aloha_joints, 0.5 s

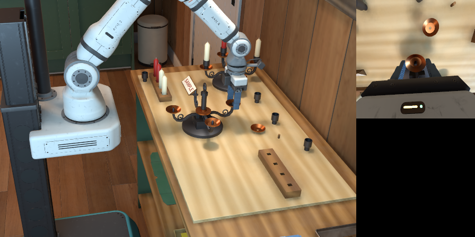R joints 5 32 104 0 44 -6, 585 -49 110, 0 0 -100, 1 -100 0, 54. Torso joints 489. Base. Camera -6 -1535 998, 22 83 -52, 97 -24 3
[0.095, 0.566, 1.818, 0.005, 0.761, -0.103, 0.49, 0.489, 0.000, 0.000, 0.000]

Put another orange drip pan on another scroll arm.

[0.095, 0.569, 1.818, 0.005, 0.758, -0.094, 0.63, 0.489, 0.000, 0.000, 0.000]
